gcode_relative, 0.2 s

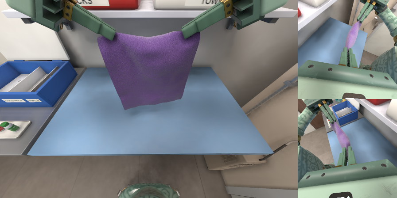R 462 -87 1161, 20 79 -58, 97 -24 1, 5. L 457 88 1159, 20 -79 -59, -97 -24 -1, 4. Base. Head 0 50. Camera 205 0 1230, 64 0 -77, 0 -100 0

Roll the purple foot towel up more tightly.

T1 G91 G1 X1.6 Y0.3 Z-96.3 A0.0 B0.0 C0.0 S0.0
T2 G91 G1 X1.6 Y0.2 Z-96.8 A0.0 B0.0 C0.0 S1.0
